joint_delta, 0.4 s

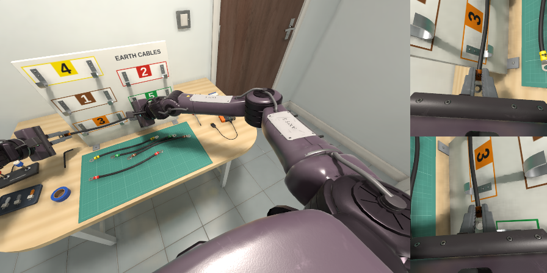R joints 82 25 -95 71 -18 -7 -160, 746 20 124, 68 56 -48, 58 0 82, 11. L joints 80 53 -91 67 -20 23 -174, 746 274 125, 67 -57 -47, -57 0 -82, 11. Torso joints 619. Base. Camera 128 -35 565, 59 -31 -74, -46 -89 0

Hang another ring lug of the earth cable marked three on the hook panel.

R503476445458547523519490 L514471420463573514538490 B500500500
